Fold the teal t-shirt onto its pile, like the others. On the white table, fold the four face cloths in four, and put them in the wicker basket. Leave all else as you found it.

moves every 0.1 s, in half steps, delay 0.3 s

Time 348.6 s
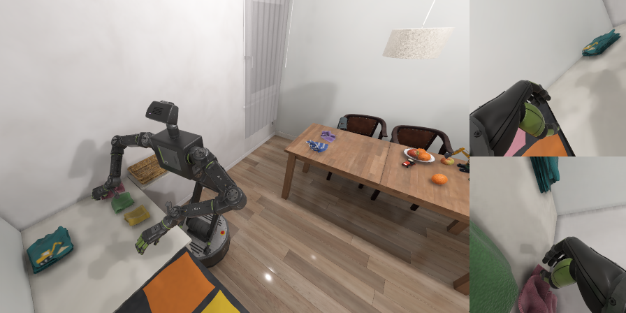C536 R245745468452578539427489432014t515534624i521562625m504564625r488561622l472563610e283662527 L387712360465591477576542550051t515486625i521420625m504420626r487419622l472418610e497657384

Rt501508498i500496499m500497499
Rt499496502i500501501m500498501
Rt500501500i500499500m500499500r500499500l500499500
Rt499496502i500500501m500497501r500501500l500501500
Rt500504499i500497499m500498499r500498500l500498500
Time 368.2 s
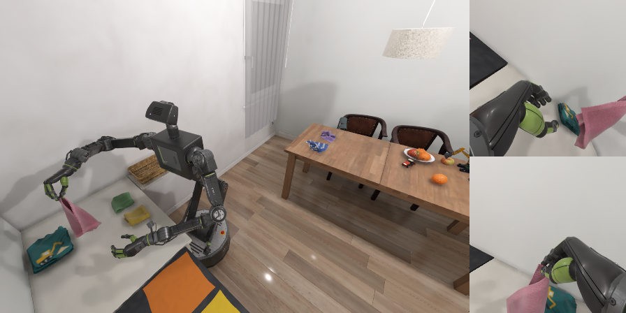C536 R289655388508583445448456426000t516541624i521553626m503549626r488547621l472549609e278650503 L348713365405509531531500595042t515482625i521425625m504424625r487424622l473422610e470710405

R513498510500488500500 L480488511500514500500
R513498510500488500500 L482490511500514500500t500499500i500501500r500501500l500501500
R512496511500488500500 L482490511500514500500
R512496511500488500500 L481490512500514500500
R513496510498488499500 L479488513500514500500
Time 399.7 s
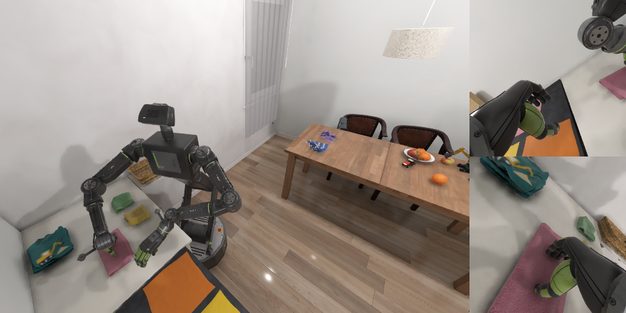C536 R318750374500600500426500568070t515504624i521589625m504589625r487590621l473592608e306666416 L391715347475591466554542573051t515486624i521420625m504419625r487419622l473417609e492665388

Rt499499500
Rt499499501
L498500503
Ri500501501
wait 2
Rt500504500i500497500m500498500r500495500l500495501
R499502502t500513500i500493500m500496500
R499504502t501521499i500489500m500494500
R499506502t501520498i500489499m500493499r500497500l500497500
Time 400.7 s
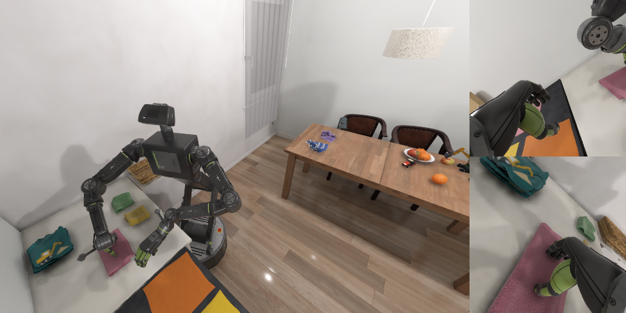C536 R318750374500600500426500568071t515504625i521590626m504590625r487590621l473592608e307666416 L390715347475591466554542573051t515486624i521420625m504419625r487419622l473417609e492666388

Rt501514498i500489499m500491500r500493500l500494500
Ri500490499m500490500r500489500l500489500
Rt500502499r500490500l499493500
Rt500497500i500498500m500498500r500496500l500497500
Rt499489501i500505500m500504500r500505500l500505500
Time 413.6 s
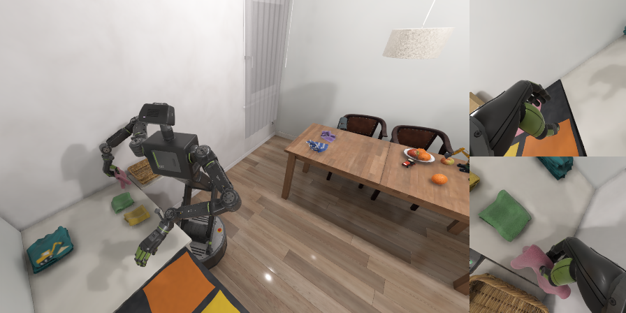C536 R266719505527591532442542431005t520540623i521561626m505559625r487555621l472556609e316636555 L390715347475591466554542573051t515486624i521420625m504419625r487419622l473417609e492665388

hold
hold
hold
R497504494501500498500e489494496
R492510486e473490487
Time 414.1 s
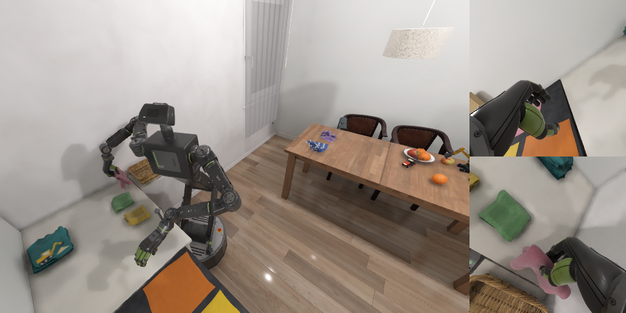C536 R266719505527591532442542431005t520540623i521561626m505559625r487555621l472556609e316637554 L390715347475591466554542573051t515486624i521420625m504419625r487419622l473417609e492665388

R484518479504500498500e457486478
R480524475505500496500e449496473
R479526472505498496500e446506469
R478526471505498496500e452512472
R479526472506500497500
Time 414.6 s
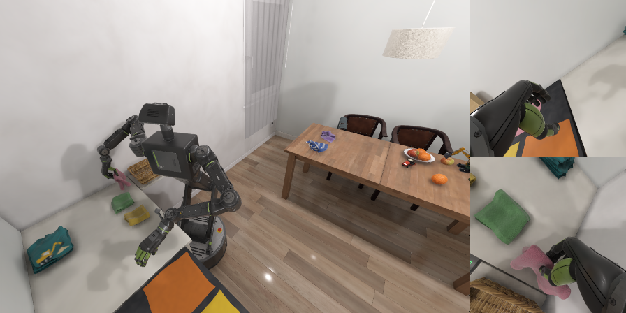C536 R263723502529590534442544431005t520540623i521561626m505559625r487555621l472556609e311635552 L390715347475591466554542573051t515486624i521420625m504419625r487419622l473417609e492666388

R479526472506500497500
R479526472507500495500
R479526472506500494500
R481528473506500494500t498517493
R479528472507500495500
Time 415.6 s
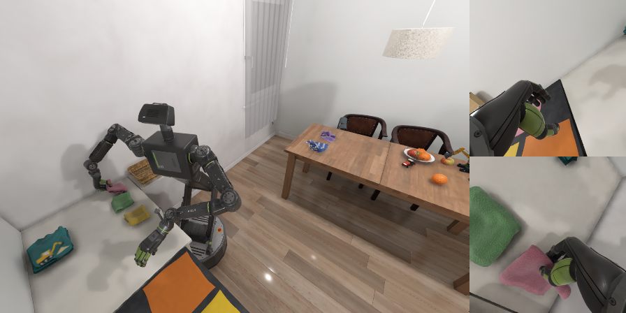C536 R251738487537582544447557437005t519540623i521561626m505559625r487555621l472556609e285641532 L390715347475591466554542573051t515486624i521420625m504419625r487419622l473417609e492666388

R479524472505500496500
R484520479504500498500i499487496
R488512484503498499500
R495504493r500499500
R499498497500500500500
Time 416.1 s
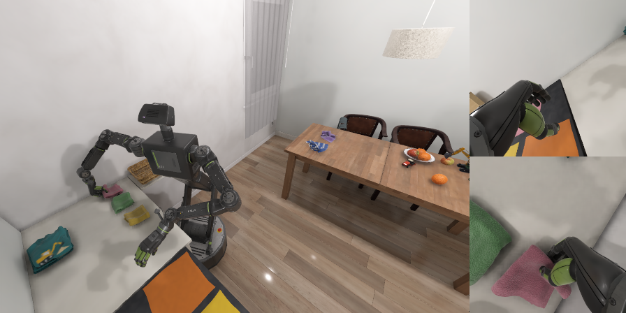C536 R245745480541577548450563441005t519540623i521561626m505559625r487555621l472556609e276645518 L390715347475591466554542573051t515486624i521420625m504419625r487419622l473417609e492666388

hold
hold
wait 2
R504498505
hold
hold
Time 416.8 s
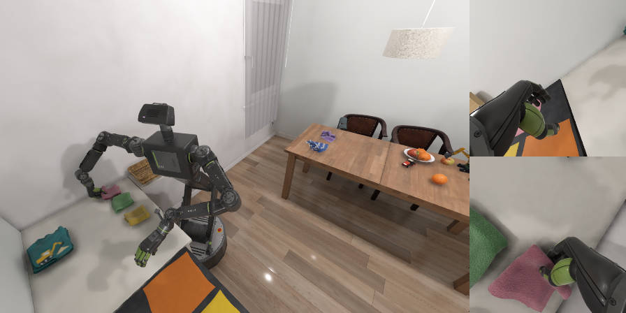C536 R244746478541577549451564441005t519539623i521561626m505559625r487554621l472556609e274646514 L390715347475591466554542573051t515486624i521420625m504419625r487419622l473417609e492666388

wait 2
R502496501t498515494i500488496
R503492502t497505498i500494498m500501500r500505500l500505500
R503490502t496493500i500502499m499506500r500510500l500507500
R502492501t496490501i500504500m499506501l500509500
R502492501t496482501i500512499m500513500r500510500l500512500
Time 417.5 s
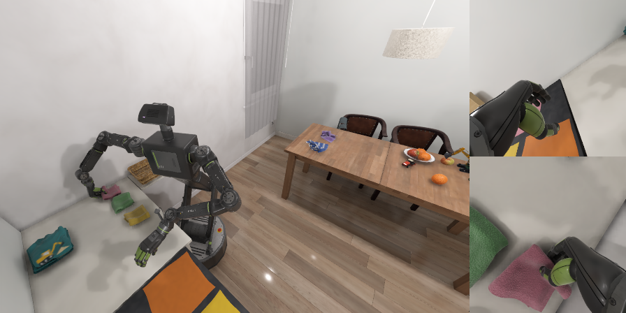C536 R244746479541577549451564441005t519539623i521561626m505559625r487554621l472557609e274646514 L390715347475591466554542573051t515486624i521420625m504419625r487419622l473417609e492666388

R502492501t497487501i500508500m500506501l501508500
R502490501t499485500i500513500m500512500r500512500l500513500
R502492501t500492500i500508500r500511500l500510500
R502494501i500505500
Rm500502500
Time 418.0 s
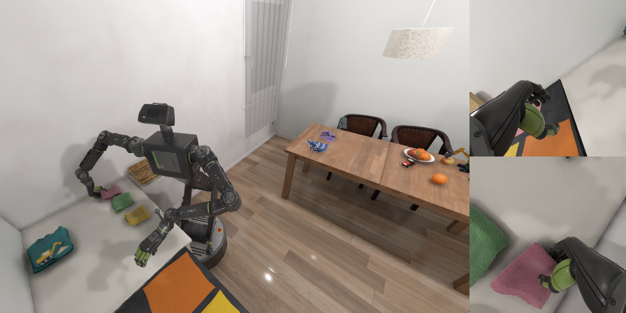C536 R244745479541577549451564441034t514522624i521571625m504571626r487568621l472571609e275646516 L390715347475591466554542573051t515486624i521420625m504419625r487419622l473417609e492666388

hold
Ri500501500m500501500r500501500l500501500
R495494493
R488488481t500498500i500502500m500502500r500503500l500503500
R479482469i500502500r500502500
R473478463
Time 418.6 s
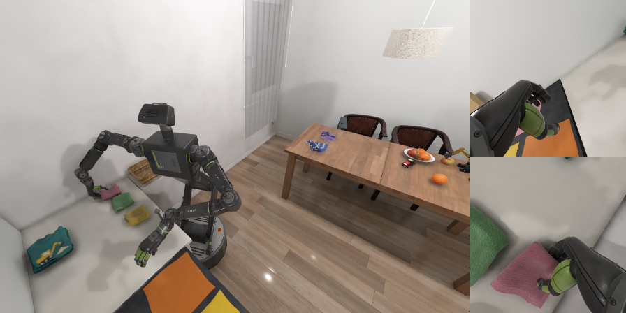C536 R244744479541577549451564441048t515515624i521578625m504578625r487578621l472580609e275646516 L390715347475591466554542573051t515486624i521420625m504419625r487419622l473417609e492666388

R474464469495500504500
R481450477488500509500e512502523
R487444486486500513500e516502540
R489444487486500513500
R487444486486500513500
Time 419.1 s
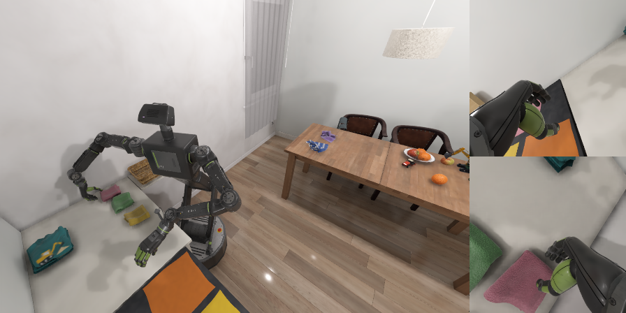C536 R238739471540578548450563440052t515514624i521580625m504580625r487581621l472583609e273647511 L390715347475591466554542573051t515486624i521420625m504419625r487419622l473417609e492666388

R487448483487500511500
R490456485488500509500
R493468489492500507500
R498482496
hold
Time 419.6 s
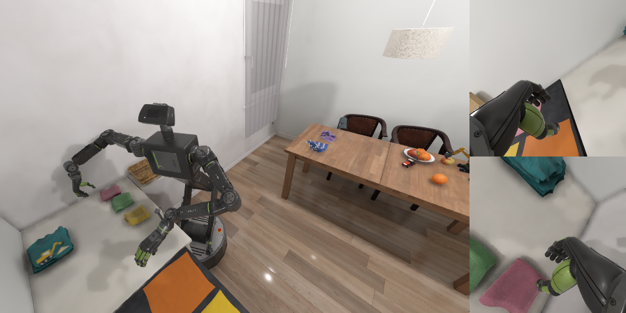C536 R233725467531588537444548433052t515513624i521580625m504580625r487581621l472583609e277646520 L390715347475591466554542573051t515486624i521420625m504419625r487419622l473417609e492666388

hold
hold
R514494487499500502500 L508496502
R529488473496500502500t500502500i500499500m500499500r500499500l500499500 L514492504m500501500r500501500
R546482460494500506500t500501500 L521486503503500499500
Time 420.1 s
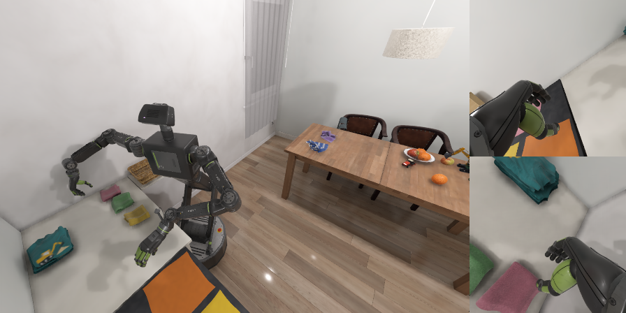C536 R232722465528590534443544431052t515513624i521580625m504580625r487581621l472583609e278646522 L390715347475591466554542573051t515486624i521420625m504419625r487419622l473417609e492666388

R557478450494500506500t500501500r500498500l500498500e504502509 L528484504t500498500i500501500m499500500l500501500
R563476444493500505500t501506500i500497500m500498500r500499500e502506504 L528484507504502498500t500499500m500501500
R562478441493500505500t500501500i500499500m500499500r500498500l500498500 L528484507t500499500
R564478442492500507500t501506500i500497500m500498500r500499500 L527482506503502499500
R563478444492500507500t500500499i500499500m500499500r500498500 L528484504504500498500t500499500r500501500l500501500
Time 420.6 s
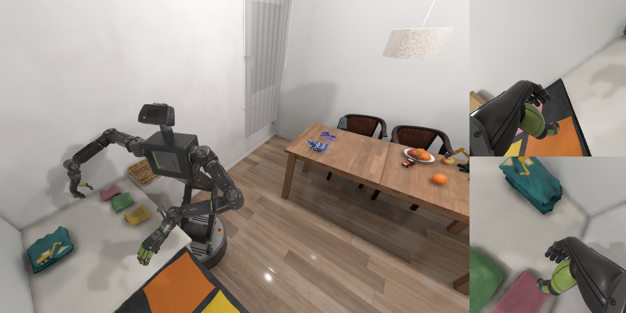C536 R242718455525592530441539429050t515515624i521579625m504579625r487579621l472581609e279646523 L395712348476591468555540573050t515486624i521420625m504420625r487420622l473418609e495663389

R563478444493500505500t500499500r500499500 L528484504i500501500
R562478441493500505500t500499500r500498500l501498500 L527482506501502498500r500501500
R564478442493500505500i500499500m500499500r500499500 L529484505504502498500t500494500i500503500m500502500
R563478444493500505500r500499500 L529484505t500499500i500501500m499500500r500501500l500501500
R563478444494500506500t500506500i500497500m500498500r500499500l500499500 L527484506503500499500m500501500
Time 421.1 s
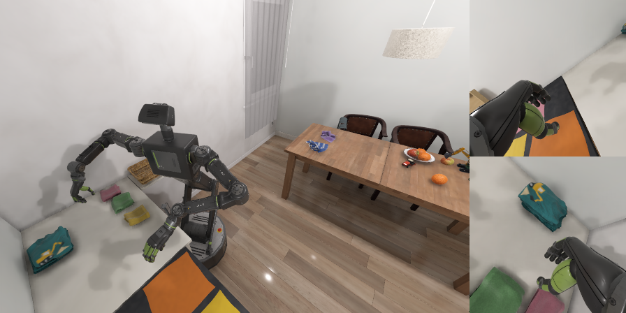C536 R258713439520595523439531427044t515518624i521577625m504577625r487577621l472580609e278646521 L401708350477593470556537574049t515485624i521421625m504421625r487421622l473419609e501659393

R563478444494500506500t499500500i501500500m500499500r500498500l500499500 L527484506504502498500m500501500r500501500
R564478442493500505500t500506499i500496499m500498499 L528484507
R563478444493500505500t500499500i500500501m500499500l500498500 L528484507501500498500t500499500i500501500m501500500r500501500
R563478444492500507500t501506500i500497500m500498500r500499500 L529484505502500497500t500499500m500501500
R563478444492498507500t500499500i500499500r500499500l500498500 L528482504r500501500l500501500
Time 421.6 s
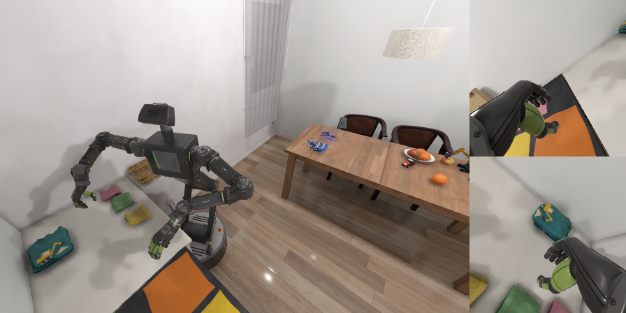C536 R274708424514597517437523425040t515520624i521575625m504575625r487575621l473578609e273646511 L409704351479594473558534574046t515484624i521422625m504422625r487422622l473420609e507654397

R563478444493498505500t500505499i500496499r500499500 L527482506503502499500
R563478444493500505500t500499500i500499500r500498500l500499500 L527484506504502498500t500499500r500501500l500501500
R563478444493500505500t500498500m500499500e491496412 L528484507i500501500
R563478444494500506500t500498501m501500500r500498500l500498500 L528482507503500499500l500501500
R563478444493500508500t500504500i500498500m500499500 L527482506503500499500m500501500
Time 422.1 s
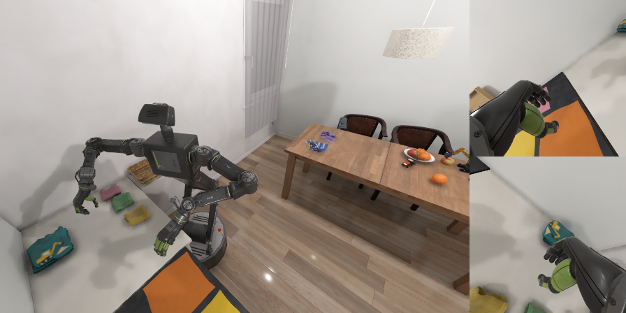C536 R291702408509599510437514424033t515524624i521571625m504573625r487574621l473575609e268647494 L416701352481595476560531574044t515483624i521423625m504423625r487423622l472421609e513651403

R563480444492500507500t500501500i500499500m500498500r500499500e510492407 L527484506504502498500m500500501r500501500e508496514
R562480446493500505500t500505499i500497500r500499500 L526484508i500501500m500501500e516488521
R558478448493500505500t500499500i500499500m500498500l500499500 L527484509501500498500
R548480456493500505500t500504500i500498500m500499500 L522482506501500498500
R536490470t500498501i500501500 L516492505
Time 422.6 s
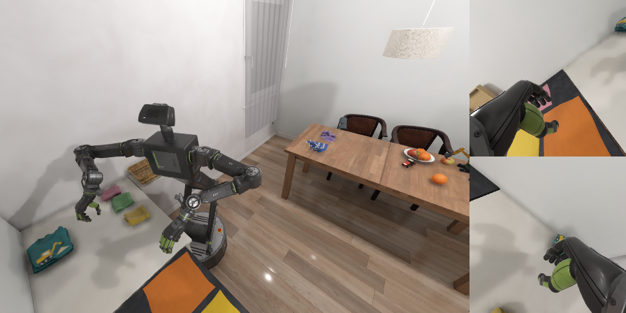C536 R307697392503600504436505423031t515525624i521570625m504572625r487571621l473573609e268646469 L423697354483596479561527574043t515482624i521424625m504424626r488424622l472422609e518648408

R518492485
Ri500501500 L501496503
hold
hold
hold
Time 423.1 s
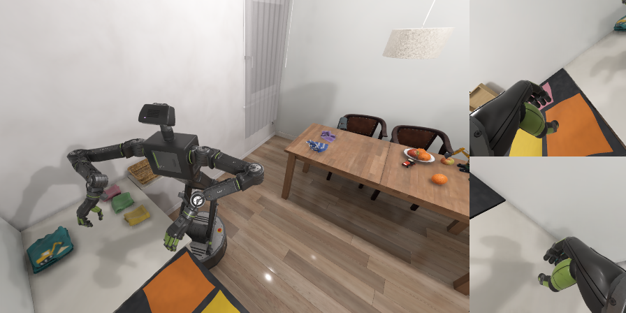C536 R316694383500600500436501423030t515525625i521570625m504570625r487571621l473573609e273643452 L427694354483596480561526575042t515482624i521425625m504425625r488424622l472422609e521646413

hold
R499500502
hold
hold
R498498503
hold
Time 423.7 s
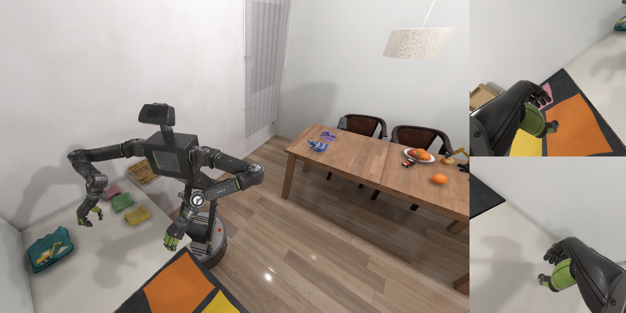C536 R316694383500600500436501423031t515524625i521570625m504570625r487571621l473573609e273643452 L427694355483596480561526575042t515482624i521425625m504425625r488424622l472422609e521646413

hold
B498501501
B494504503
R501498503499500502500 B488509506
R504496505 L504496505500500500500 B481514509
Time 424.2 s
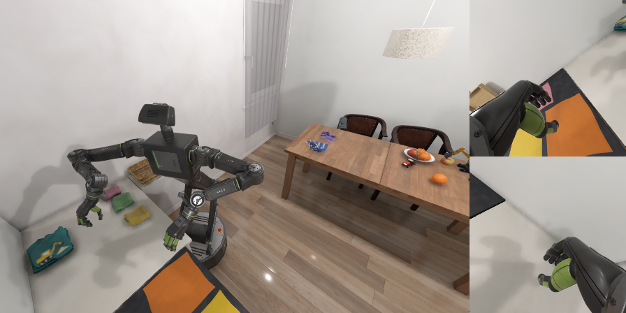C536 R316694383500600500436501423031t515524625i521570625m504570625r487571621l472573609e273643453 L427694355483596480561526575042t515482624i521425625m504424625r488424622l472422609e521646413

B474518512
B468522515
L504498505 B463526517
B458529519
B453532522
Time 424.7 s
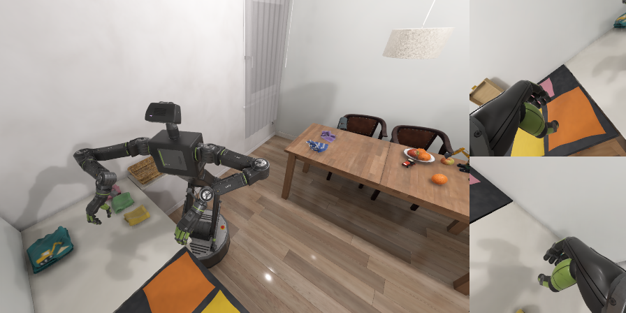C536 R327694388500600500439500421031t515524625i521570625m504570625r487571621l472573609e280643455 L439694363484597479559526577042t515482624i521425625m504424625r488424622l472422609e530646422

B450535524
B446537526
B443539527
B441540527
B441540527
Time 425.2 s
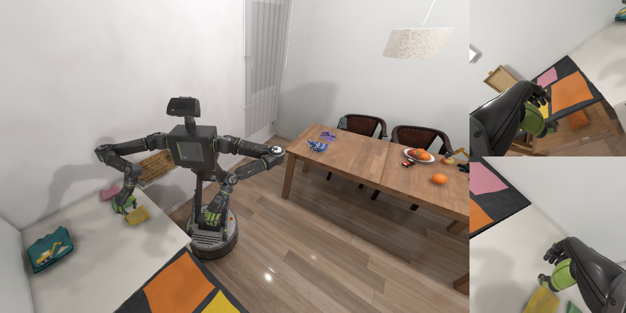C536 R357694402500600500445500416031t515524625i521570625m504570625r487571621l472573609e304643465 L471694386486597478553526581042t515482624i521425625m504424625r488424622l472422609e554646451

B441540528
B442540528
B442540527
B444538526
B447536525
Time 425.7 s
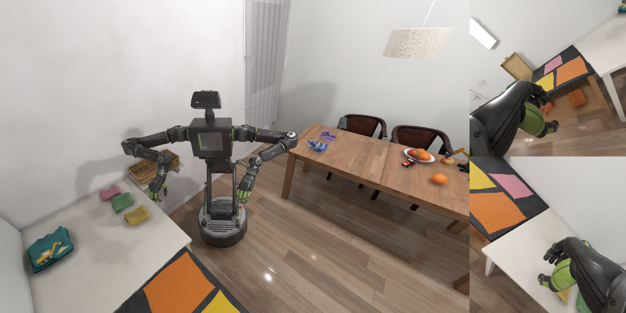C536 R393694424500600500454500411031t515524625i521570625m504570625r487571621l473573609e333643481 L508694420488597477544526586042t515482624i521425625m504425625r488424622l472422609e584646492

B451534523
B455531521
B460527519
B465524517
B471520514
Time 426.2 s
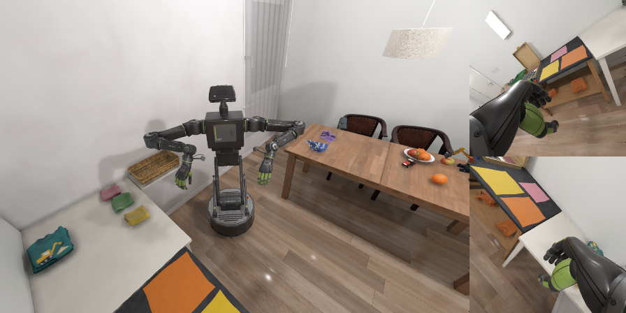C536 R424694447500600500463500407031t515524625i521570625m504570625r487571621l473573609e360643498 L539694454490596476536526590042t515482624i521425625m504425625r488424622l472422609e608646533

B477516511
B484512507
B490508504
B496503502
B498503503
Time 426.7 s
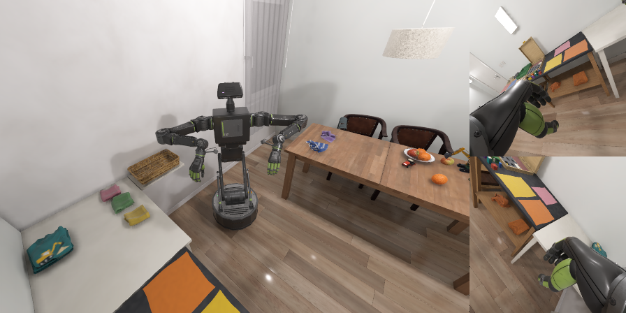C536 R440694461500600500468500405031t515524625i521570625m504570625r487571621l473573609e375643510 L555694474492596475531526591042t515482624i521425625m504425625r488424622l472422609e620646560

B496508507
B492516512
B488522516
B485528520
B481533525
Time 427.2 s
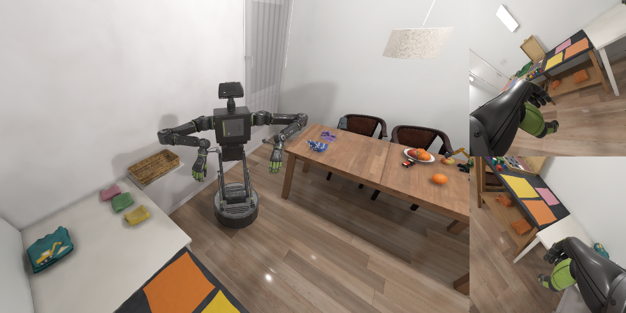C536 R444695462500600500469500405031t515524625i521570625m504570625r487571621l472573609e379643511 L558694477493597476529525592042t515482624i521425625m504424625r488424622l472422609e624646566

B479538529
B476542532
B474546535
B471550539
B469554542
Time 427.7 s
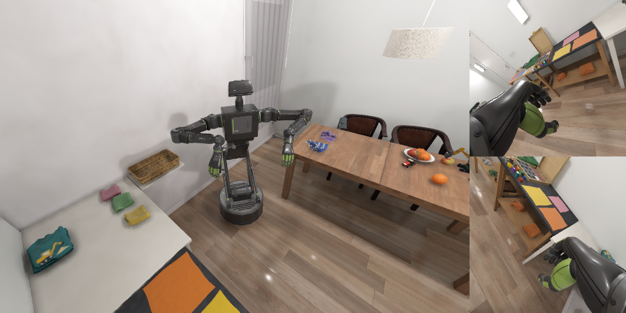C536 R472694471500600500478500402031t515524625i521570625m504570625r487571621l472573609e399643513 L584694496495597475521526594042t515482624i521425625m504425625r488424622l472422609e639646588

B467557544
B465560545
B464561546
B463562548
B463563549
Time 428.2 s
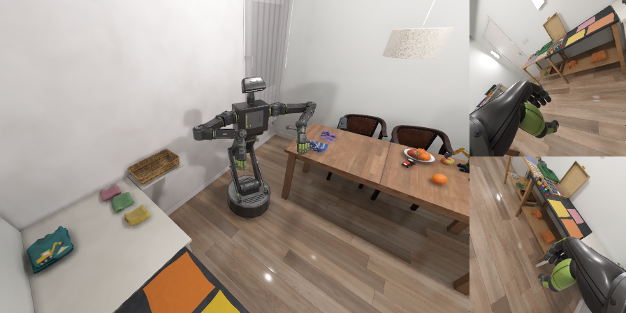C536 R514694490500600500493500400031t515524625i521570625m504570625r487571621l472573609e435643521 L622694532498597474506526596042t515482624i521425625m504425625r488424622l472422609e661646629

B463563549
B463563548
B463562548
B464561547
B466559545
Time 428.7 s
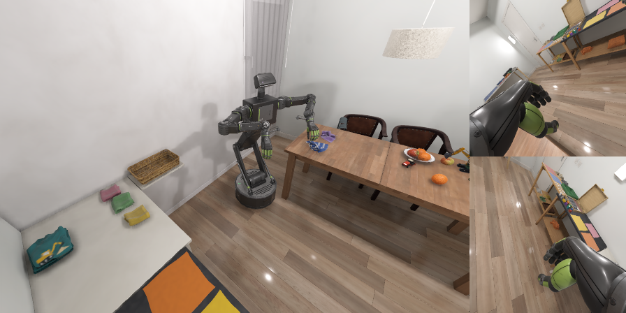C536 R561694522500600500511500401031t515524625i521570625m504570625r487571621l473573609e477643537 L659694582503597474489526596042t515482624i521425625m504425625r488424622l472422609e680646684

B468556543
B470553541
B472549538
B474545535
B477541531
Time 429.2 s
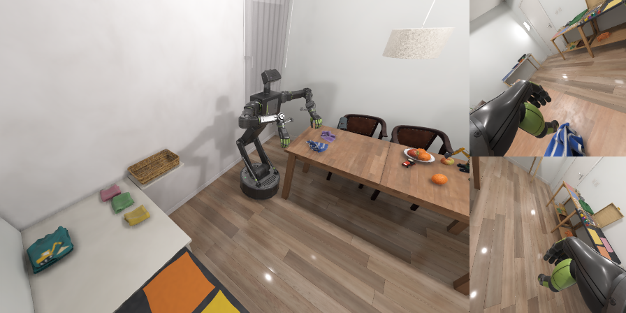C536 R598694558500600500528500404031t515524625i521570625m504570625r487571621l473573609e513643559 L685694634507597475473526593042t515482624i521425625m504425625r488424622l472422609e688646739

B480536527
B483531523
B486525520
B489520515
B492514510
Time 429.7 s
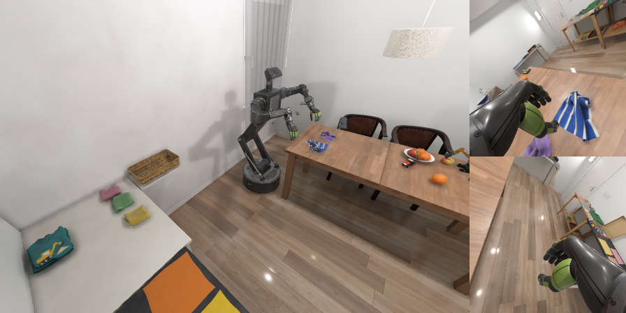C536 R621694587500600500539500408031t515524625i521570625m504570625r487571621l473573609e537643579 L697694673510597476462526589042t515482624i521425625m504425625r488424622l472422609e688646779

B496508505
B500504503
B506507504
B512515507
B519526512
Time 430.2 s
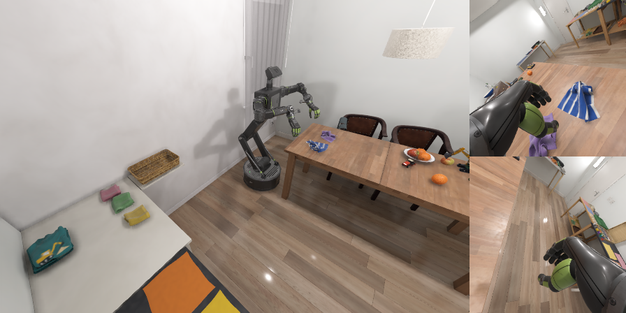C536 R628694598500600500543500410031t515524625i521570625m504570625r487571621l473573609e546643588 L700694687511596476458526587042t515482624i521425625m504425625r488424622l472422609e687646796

B525535516
R511496509 B530542520
B533547522
B536551524
B538554525
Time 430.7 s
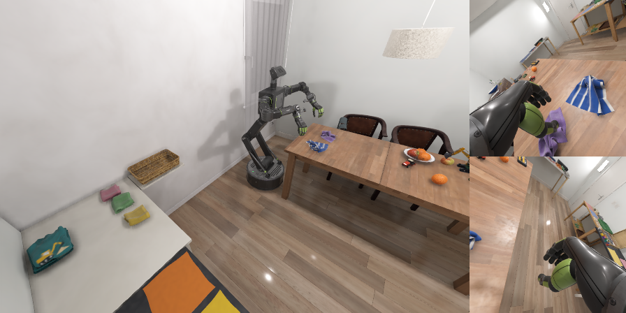C536 R647694604500600500547500412031t515524625i521570625m504570625r487571621l472573609e563643590 L716694695513597477455526585042t515482624i521425625m504425625r488424622l472422609e696646803

B539555526
B538554525
B536551524
B534548522
B530543520
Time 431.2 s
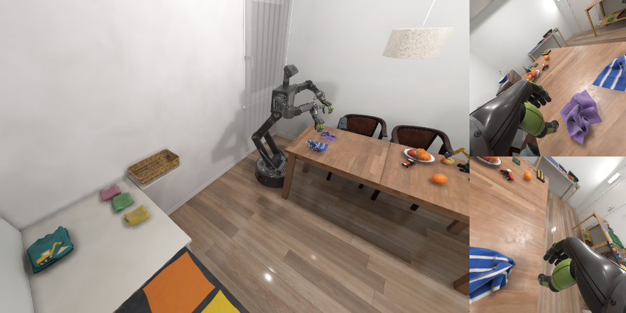C536 R690694620500600500554500416031t515524625i521570625m504570625r487571621l472573609e607643599 L751694718514597478447526581042t515482624i521425625m504425625r488424622l472422609e720646822

B525535517
B520527513
B514519509
B507510505
hold
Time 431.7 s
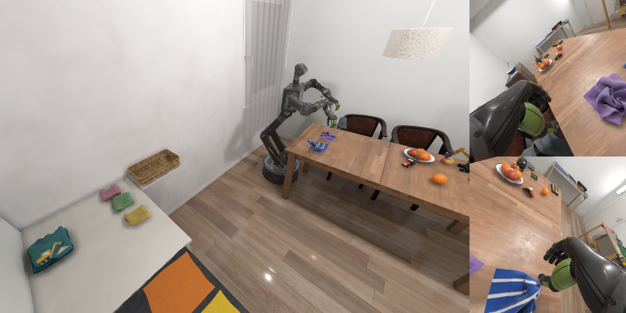C536 R725694637500600499561500420031t515524625i521570625m504570625r487571621l472573609e644643610 L778695739516597479441526576042t515482624i521425625m504425625r488424622l472422609e740646842

hold
hold
hold
hold
hold
